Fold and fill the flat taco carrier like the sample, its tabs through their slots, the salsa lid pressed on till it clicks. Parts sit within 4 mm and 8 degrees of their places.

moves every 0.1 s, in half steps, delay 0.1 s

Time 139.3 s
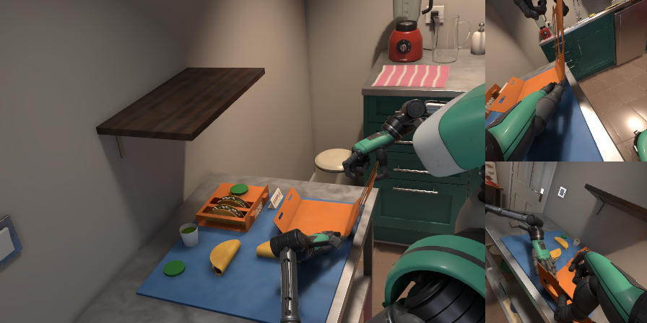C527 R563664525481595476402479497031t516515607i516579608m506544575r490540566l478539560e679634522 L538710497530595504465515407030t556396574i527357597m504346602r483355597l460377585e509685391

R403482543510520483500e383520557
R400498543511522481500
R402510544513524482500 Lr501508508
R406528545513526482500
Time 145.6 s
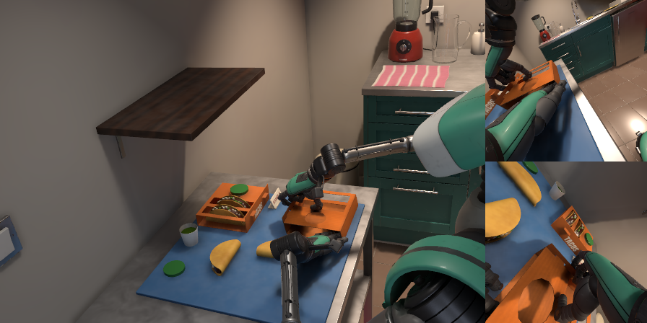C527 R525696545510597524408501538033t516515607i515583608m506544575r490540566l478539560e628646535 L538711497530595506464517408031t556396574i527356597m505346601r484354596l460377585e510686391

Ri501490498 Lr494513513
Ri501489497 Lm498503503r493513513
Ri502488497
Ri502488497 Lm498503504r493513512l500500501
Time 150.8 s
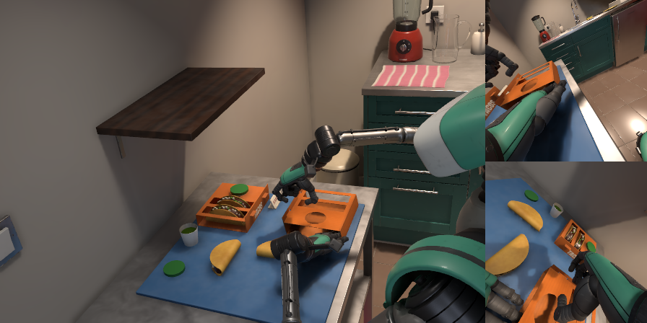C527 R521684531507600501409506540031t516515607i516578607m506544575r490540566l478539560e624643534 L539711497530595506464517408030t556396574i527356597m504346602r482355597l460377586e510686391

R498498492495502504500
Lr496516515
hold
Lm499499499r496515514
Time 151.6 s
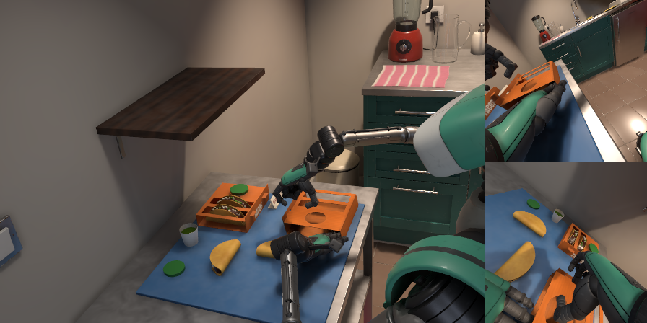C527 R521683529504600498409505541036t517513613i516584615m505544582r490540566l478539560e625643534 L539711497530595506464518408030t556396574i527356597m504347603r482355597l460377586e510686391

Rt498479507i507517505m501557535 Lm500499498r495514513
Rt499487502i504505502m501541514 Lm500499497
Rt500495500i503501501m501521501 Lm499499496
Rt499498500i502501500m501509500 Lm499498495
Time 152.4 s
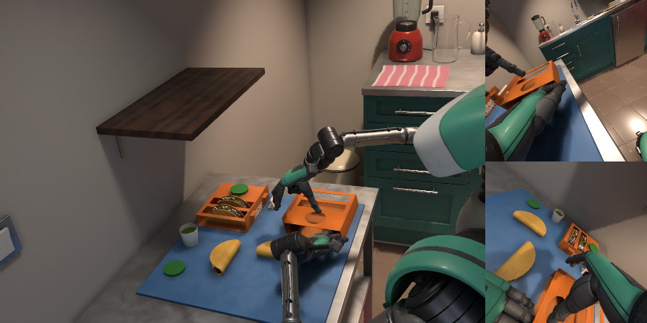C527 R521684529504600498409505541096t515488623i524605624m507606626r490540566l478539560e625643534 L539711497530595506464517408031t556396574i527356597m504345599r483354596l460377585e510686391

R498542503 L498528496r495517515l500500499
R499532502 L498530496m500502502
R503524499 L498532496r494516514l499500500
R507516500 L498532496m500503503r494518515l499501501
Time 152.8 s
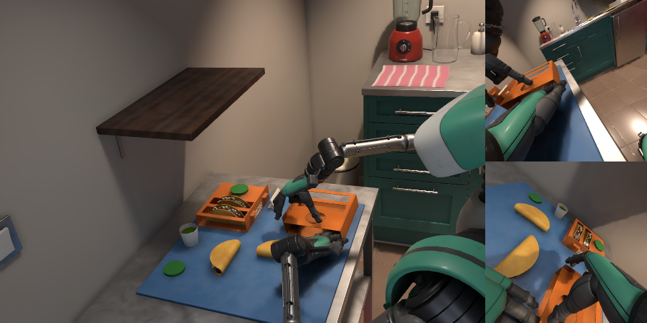C527 R521692528504600498409505541096t515488623i524605624m507606626r490540566l478539560e625647534 L539712497530595508464519409031t556396574i527356597m505345600r484353594l461377584e510686390

R510510499 Lr493518516l499501501
R510506499 Lm500503504
R509506496 L495528497r493519517
R511506497 L494528499l499501502
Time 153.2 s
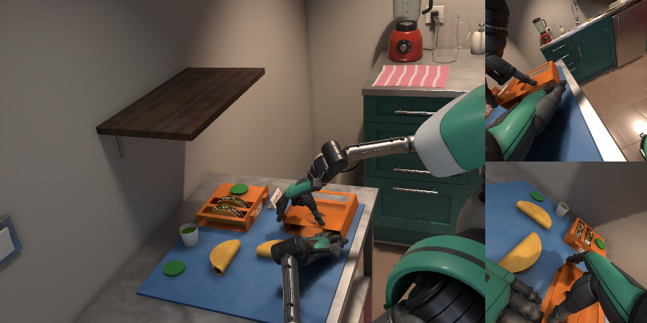C527 R522693528504600498409504541096t515488623i524609623m507606626r490540566l478539560e627647534 L539713497530595509464520409031t556396574i527356597m505345599r483353594l460376584e511686390

R512508495i499495502 L494528499m499505506r492520518
R512510495i499493503 L492528498l499502502
R512512495i499490504 L491528499m499505506r491520519l498501501
R514512496i500488505 Lm498505506r491521519
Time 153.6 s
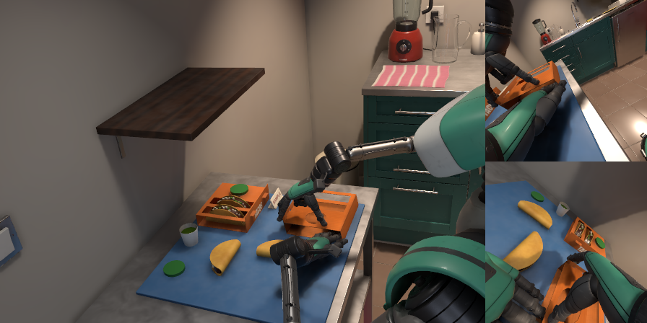C527 R524693527503600498409503542096t514488623i524614621m507608625r490540566l478539560e629647534 L538713498530595509463521409031t556396574i527356597m506345600r485353595l461376585e511686390

Rt501499500i499486505m500497500 Ll498501501
Ri499485506 Lr490522519l499503503
Ri499484506 Lr489523519l499503503
Ri499483506m499496501 Lm497504505r489523519l499502501
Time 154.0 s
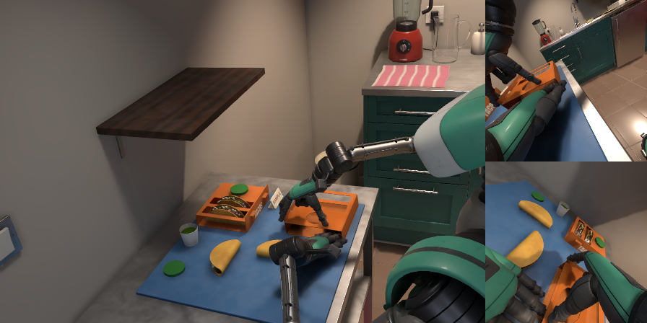C527 R525693527503600498409503542096t515488623i524612622m507608625r490540566l478539560e630647534 L538712498530595510463521410031t556396574i527356597m506346601r485354596l460377585e511686390

Rt501499500i499482506 Ll499501500
Ri499482506 Lm497503504r488523519
Ri500482505m500497500 Lm496504504l499502502
Ri500482505 Lm496505505
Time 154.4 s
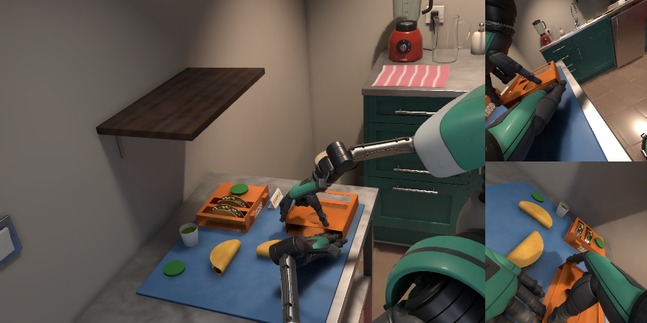C527 R525693527502600499409503541096t515487623i523608623m506606625r490540566l478539560e630647534 L538712498530595510463521410031t556396574i527356597m505346602r484354597l460378585e511686390

Lm496505505r488523519l500502502
Rt501501500 Lm496503503r487523518
R503512502m500499501 L495532497r487522517
R498508503t500502501i499483505 L498528496m497503502r488523518
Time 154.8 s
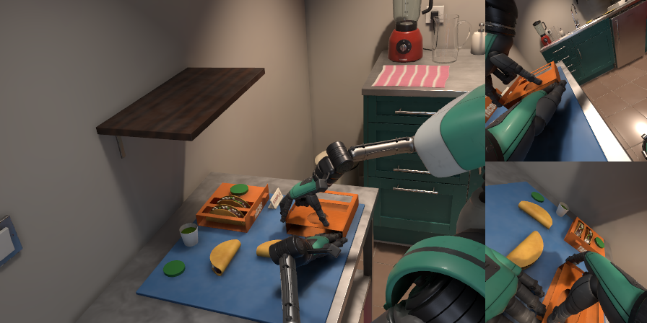C527 R525693527502600499409503542096t515487622i524607624m506605625r490540566l478539560e630647535 L538712498530595510463522410030t556396574i527356597m504348604r484355598l459379586e511686390

R494504506 L500524496m497503501r488523517
R491502507m500501499 L501520494m497502500r488523517l501499500
R491502507t500499500m500502499 L501514494m498501499r489521516
R490504508i499491502 L499510495m500501499l500498498
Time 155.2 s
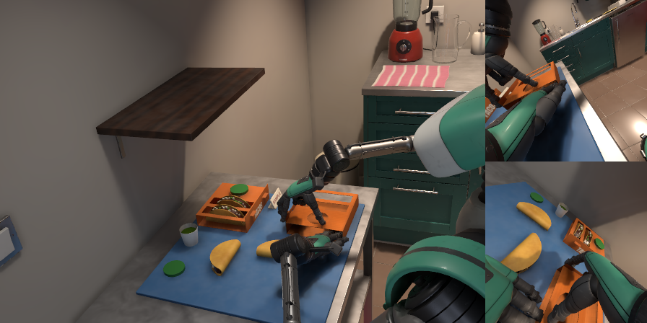C527 R523692528503600498409504541096t515488623i524597627m506606625r490540566l478539560e627647534 L539711498530595509463520409029t556396574i527356597m501349603r480356599l460378586e510686390

R490504508i499495501 L499506495m501500499
R494504506i499499500 Lm502498499r492520515l500499499
Ri499504499 L497512498m503495496
Ri499507498 Lm504496497r493519514
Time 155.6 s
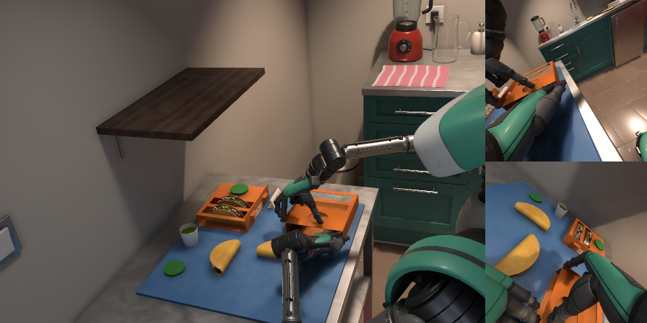C527 R521692529504600498409504541096t515488623i523593628m506606625r490540566l478539560e626647534 L539710497530595506463517409030t556396574i527356597m502348603r478357600l460377585e510685391

Ri500509498 Lm504499499r494518514
Ri500509497 Lm504500501r494518513
Ri501509497 Lm503500500r495517513
Lm502499499r495516513
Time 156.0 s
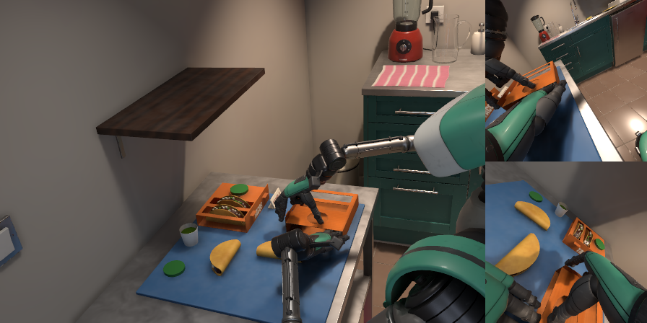C527 R522692529504600498409505541096t515488623i523600626m506606625r490540566l478539560e626647534 L539710497530595506463517409030t556396574i527356597m505347602r478358600l460377585e510685392

Lm499500499
Lm499499499r496516513
Lm498499499r497515512
hold
R498502499 Lr498514512
hold
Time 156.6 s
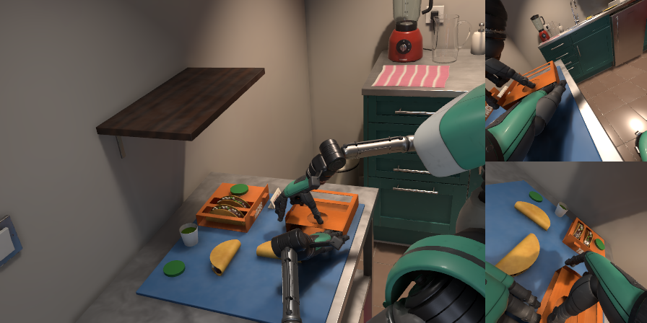C527 R521692529504600498409505541096t516488623i523601626m506606625r490540566l478539560e626647534 L539710497530595505463516408030t556396574i527356597m504346602r480357599l460377585e510685392

Lr499514512
hold
Lr498514512
Lr498513512
Lr498513512
hold
Lr498513512
Lr498512512
Lr498512511
hold
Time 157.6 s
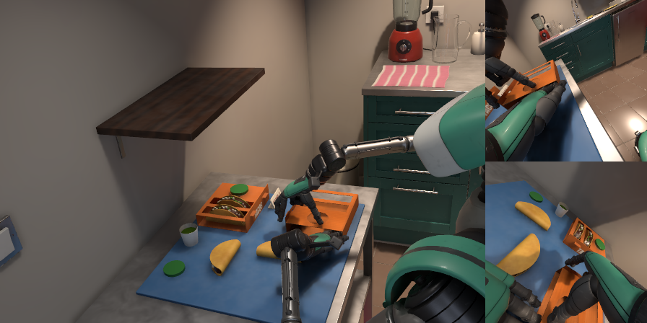C527 R521692528504600498409505541096t516488623i523601626m506606625r490540566l478539560e626647534 L539710497530595505464516408030t556396574i527356597m504346602r482356598l460377585e510685391

Lr498512511
R499500502
hold
Lr498512511
hold
hold
hold
hold
Lr498511510
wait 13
Lr497511511
hold
hold
R500502500 L497512498496500502500
R499506502 L495512497503502506500
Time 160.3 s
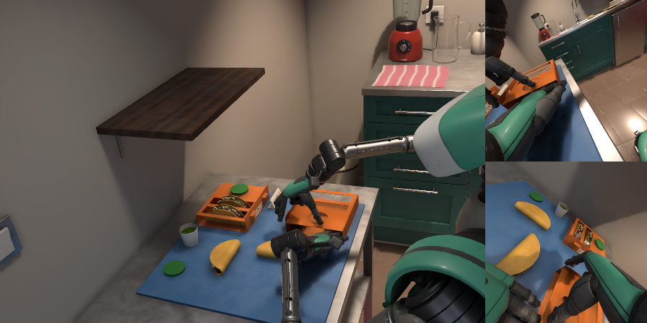C527 R521692529504600498409505541096t516488623i523601626m506606625r490540566l478539560e626647534 L539710497530595505464516408030t556396574i527356597m504346602r482355597l460377585e510685391

L492510498510502511500
L491508499513502510500
L491508499513500510500
Rt499501500 L491506499513500510500r499509508
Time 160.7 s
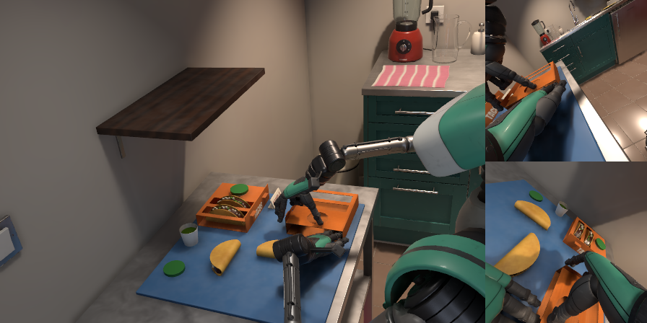C527 R521693529504600498409505541096t516487623i523601626m506606625r490540566l478539560e626647534 L538711498525596513462522410030t556396574i527356597m504346602r481358601l460377585e510686389

L492504498509500508500r499506505
Lr499503503
L493502489
L488500477r500501501
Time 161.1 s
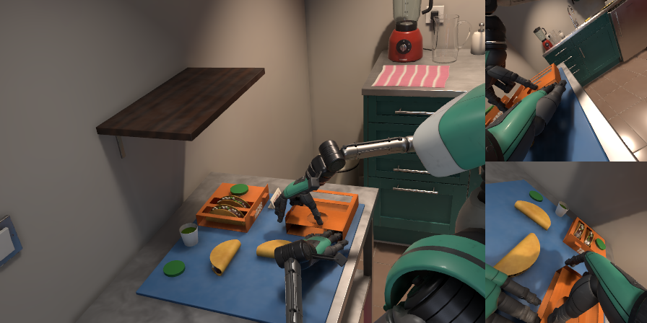C527 R521693529504600498409505541096t515487623i523601626m506606625r490540566l478539560e626647534 L536712498520596520460526412030t556396574i527356597m504346602r481362604l460377585e510687386

L484500468r501500500
R499500497 L484498465r501499499
L486482469r501498498
Rt500501500 L487462474r501496495e483480478
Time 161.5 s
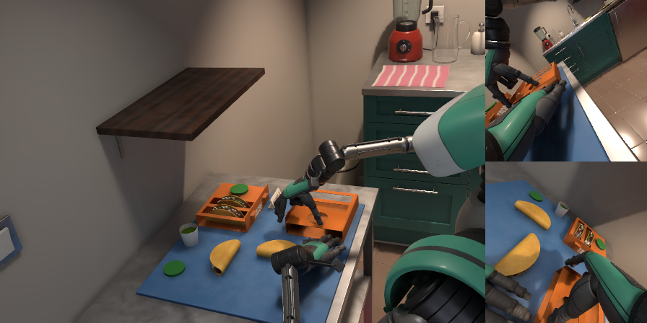C527 R521693529504600498409505541096t515487623i523601626m506606625r490540566l478539560e626647534 L533712491520596519460526412030t556396574i527356597m504346602r482361604l460377585e509686378

R500486500 L491442481r501495495e479476488
R500468500t501501500 L493432484r500496496e480476495
R500452500e498476503 L497420489e479476504
R501448498t500499500 L497408494
